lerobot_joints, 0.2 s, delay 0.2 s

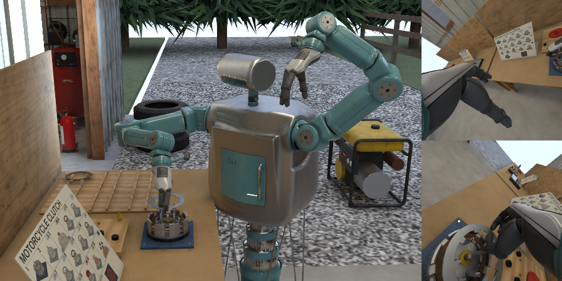R joints 90 34 -80 112 63 -68 38, 499 -44 117, 1 0 -100, 75 66 0, 5, tips 18 32 107, 18 60 108, 7 44 69. L joints 22 130 42 101 -52 93 -145, 325 306 496, 0 0 -100, -100 0 0, 96, tips 15 12 123, 21 -106 124, 4 -106 125. Torso joints 274. Base. Camera 1563 1000 776, -75 -60 -28, -63 78 0
{"right_j1.pos": 90.0, "right_j2.pos": 34.3, "right_j3.pos": -79.6, "right_j4.pos": 112.0, "right_j5.pos": 62.8, "right_j6.pos": -67.6, "right_j7.pos": 38.4, "right_grip.pos": 5, "right_thumb_x.pos": 18.0, "right_thumb_y.pos": 31.8, "right_thumb_z.pos": 107.0, "right_index_x.pos": 18.3, "right_index_y.pos": 59.7, "right_index_z.pos": 108.3, "right_middle_x.pos": 6.7, "right_middle_y.pos": 44.0, "right_middle_z.pos": 69.3, "left_j1.pos": 22.0, "left_j2.pos": 129.8, "left_j3.pos": 42.0, "left_j4.pos": 101.0, "left_j5.pos": -52.4, "left_j6.pos": 93.3, "left_j7.pos": -145.3, "left_grip.pos": 100, "left_thumb_x.pos": 15.2, "left_thumb_y.pos": 12.0, "left_thumb_z.pos": 123.1, "left_index_x.pos": 21.2, "left_index_y.pos": -105.6, "left_index_z.pos": 124.2, "left_middle_x.pos": 4.1, "left_middle_y.pos": -106.2, "left_middle_z.pos": 125.3, "t1.pos": 274.3, "forward.pos": 0.0, "left.pos": 0.0, "turn_left.pos": 0.0}

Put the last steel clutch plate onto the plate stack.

{"right_j1.pos": 87.1, "right_j2.pos": 34.9, "right_j3.pos": -81.6, "right_j4.pos": 114.7, "right_j5.pos": 54.0, "right_j6.pos": -65.8, "right_j7.pos": 41.1, "right_grip.pos": 0, "right_thumb_x.pos": 17.8, "right_thumb_y.pos": 34.7, "right_thumb_z.pos": 104.3, "right_index_x.pos": 19.1, "right_index_y.pos": 55.4, "right_index_z.pos": 106.3, "right_middle_x.pos": 6.8, "right_middle_y.pos": 44.0, "right_middle_z.pos": 69.4, "left_j1.pos": 22.0, "left_j2.pos": 129.8, "left_j3.pos": 42.0, "left_j4.pos": 101.0, "left_j5.pos": -52.4, "left_j6.pos": 93.3, "left_j7.pos": -145.3, "left_grip.pos": 100, "left_thumb_x.pos": 15.1, "left_thumb_y.pos": 12.0, "left_thumb_z.pos": 123.1, "left_index_x.pos": 21.2, "left_index_y.pos": -105.6, "left_index_z.pos": 124.2, "left_middle_x.pos": 4.1, "left_middle_y.pos": -106.2, "left_middle_z.pos": 125.3, "t1.pos": 274.3, "forward.pos": 0.2, "left.pos": 0.2, "turn_left.pos": 0.0}
